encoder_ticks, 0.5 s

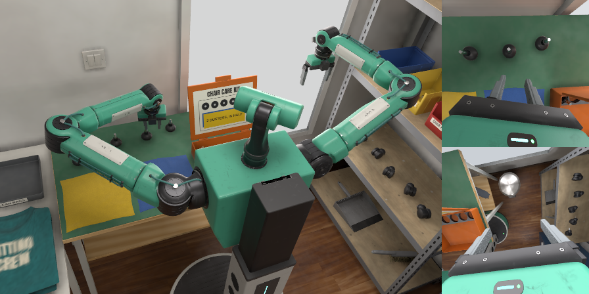R joints -9 117 18 101 118 -92 18, 478 -506 1159, 0 0 -100, 0 -100 0, 110. L joints 107 47 -106 114 -92 74 -125, 569 187 989, 23 -6 -97, -22 -98 1, 42. Torso joints 600. Base. Camera -636 469 2137, 62 -32 -71, -37 -92 9
1949,3382,2254,3195,3391,997,2251,110,3263,2577,846,3350,998,2886,630,42,600,0,0,2048

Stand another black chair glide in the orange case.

1951,3381,2253,3197,3390,997,2252,110,3216,2567,827,3254,951,2812,532,44,601,0,0,2048
